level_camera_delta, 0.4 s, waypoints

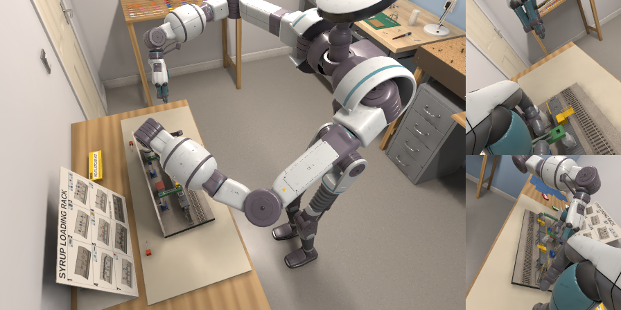R -316 874 1169, 0 100 0, 6 0 -100, 10, tips 22 36 153, 23 80 155, 8 55 92. L -312 948 871, 1 100 -3, 43 -3 -90, 2, tips 24 -41 133, 27 -72 135, 9 -56 78. Base. Camera 1958, -1 74 68, 100 1 0

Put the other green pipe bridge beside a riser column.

R500500500500500500499t500500500i500500500m500500500 L500506499500500500498t501494497i500505499m500500500 B500500500
